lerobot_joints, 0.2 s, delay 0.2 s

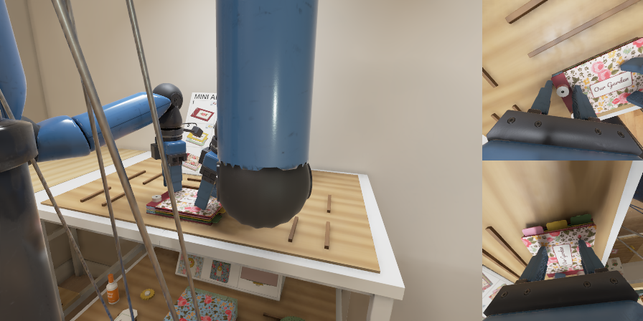R joints -23 -12 116 18 -95 -64, 335 -33 44, 0 34 -94, -100 1 0, 60. L joints -24 -5 112 0 -107 167, 375 88 47, 0 0 -100, -60 -80 0, 40. Torso joints 714. Base. Camera -222 -291 316, 92 29 -28, 30 -95 1
{"right_j1.pos": -22.7, "right_j2.pos": -12.4, "right_j3.pos": 116.0, "right_j4.pos": 18.3, "right_j5.pos": -95.1, "right_j6.pos": -63.9, "right_grip.pos": 63, "left_j1.pos": -23.6, "left_j2.pos": -4.8, "left_j3.pos": 111.7, "left_j4.pos": -0.1, "left_j5.pos": -106.9, "left_j6.pos": 167.0, "left_grip.pos": 42, "t1.pos": 713.7, "forward.pos": 0.0, "left.pos": 0.0, "turn_left.pos": 0.0}

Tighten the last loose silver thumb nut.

{"right_j1.pos": -22.8, "right_j2.pos": -12.4, "right_j3.pos": 115.7, "right_j4.pos": 18.2, "right_j5.pos": -94.8, "right_j6.pos": -63.8, "right_grip.pos": 63, "left_j1.pos": -23.6, "left_j2.pos": -4.8, "left_j3.pos": 111.7, "left_j4.pos": -0.1, "left_j5.pos": -106.9, "left_j6.pos": 167.0, "left_grip.pos": 20, "t1.pos": 713.5, "forward.pos": 0.0, "left.pos": 0.0, "turn_left.pos": 0.0}
